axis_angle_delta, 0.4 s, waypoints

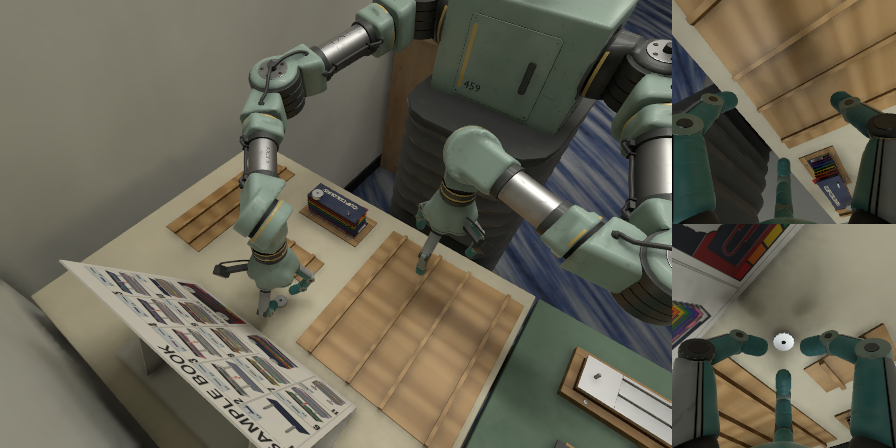R 606 -122 29, 0 0 -100, -92 -39 0, 38, tips 0 -27 132, 24 13 132, -24 13 132. L 351 72 102, 0 0 -100, 100 4 0, 110, tips 0 63 147, 55 -31 147, -55 -32 147. Base. Camera 820 204 708, -49 -41 -77, -65 76 1

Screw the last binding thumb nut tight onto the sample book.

right position: 0.0 0.0 -3.5; rotation: 0.57 0.64 -0.52 0.3; gripper: 3.8; thumb: 0.0 0.0 0.0; index: 0.0 0.0 0.0; middle: 0.0 0.0 0.0
left position: 0.0 0.0 0.0; rotation: 0.38 -0.33 -0.86 0.6; gripper: 11.1; thumb: 0.0 0.0 0.0; index: 0.0 0.0 0.0; middle: 0.0 0.0 0.0
base: 0.0 0.0 0.0
